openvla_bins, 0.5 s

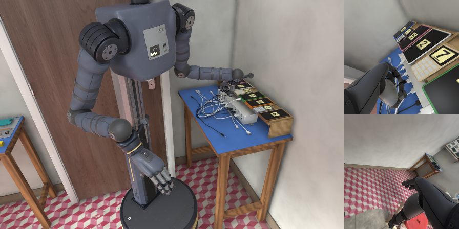R -55 228 799, 5 84 54, 87 22 -43, 96, tips 15 -12 123, 21 106 124, 4 106 125, -13 107 122, -28 104 102. L 362 -121 1494, 4 82 57, 25 54 -80, 0, tips 17 -38 105, 19 -55 108, 7 -45 63, -10 -43 56, -22 -42 51. Base. Camera 830, -5 -84 -54

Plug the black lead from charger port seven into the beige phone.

128 128 128 128 128 128 255 128 128 128 128 128 128 128 128 128 128 128 128 128 128 128 138 127 130 130 130 121 0 128 128 128 128 128 128 128 128 128 128 128 128 128 128 128 128 128 128
